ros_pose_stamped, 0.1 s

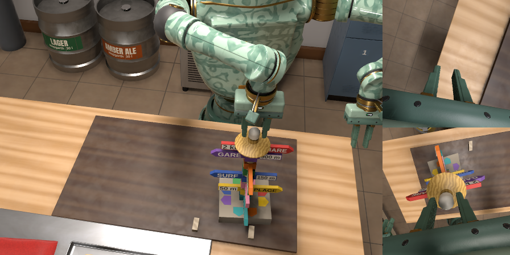R 587 -80 1111, 1 0 -100, -18 -98 0, 38. L 492 280 916, 34 -5 -94, -14 -99 0, 24. Base. Camera 1270 -294 1890, -67 6 -74, 9 100 -1
right_pose: {position: {x: 0.5870, y: -0.0804, z: 1.1112}, orientation: {x: -0.996, y: 0.088, z: -0.003, w: 0.001}}
right_gripper: {position: 0.0380}
left_pose: {position: {x: 0.4917, y: 0.2797, z: 0.9160}, orientation: {x: 0.982, y: -0.071, z: 0.176, w: 0.011}}
left_gripper: {position: 0.0238}
base: {forward: 0.0000, left: 0.0000, turn_left: 0.000}

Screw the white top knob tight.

right_pose: {position: {x: 0.5867, y: -0.0802, z: 1.1116}, orientation: {x: -0.996, y: 0.088, z: -0.003, w: 0.000}}
right_gripper: {position: 0.0220}
left_pose: {position: {x: 0.4917, y: 0.2796, z: 0.9160}, orientation: {x: 0.982, y: -0.071, z: 0.176, w: 0.011}}
base: {forward: -0.0001, left: 0.0000, turn_left: 0.000}
